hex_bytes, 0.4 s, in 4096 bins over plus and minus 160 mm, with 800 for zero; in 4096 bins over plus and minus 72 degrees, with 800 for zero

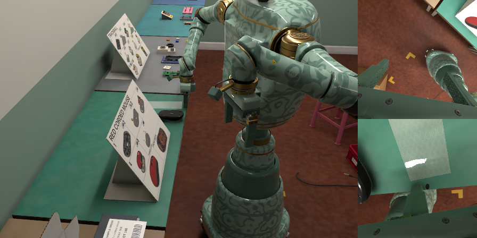R 27 889 1535, -3 98 -20, 10 20 98, 0. L 153 527 779, 0 100 0, -31 0 95, 110. Base. Camera 903, 0 53 85, 100 1 0

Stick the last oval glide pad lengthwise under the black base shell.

8028137FA800800800FFF800800800800800800000800800800
